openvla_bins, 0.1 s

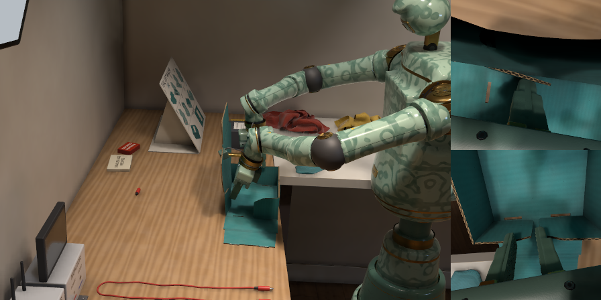R 108 46 2024, 8 92 38, -100 9 0, 25. L 26 135 1866, -35 78 51, 14 -50 85, 0. Base. Camera 874, 4 -93 -37

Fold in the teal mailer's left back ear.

128 128 128 128 128 128 61 137 127 125 128 128 128 1 128 128 128
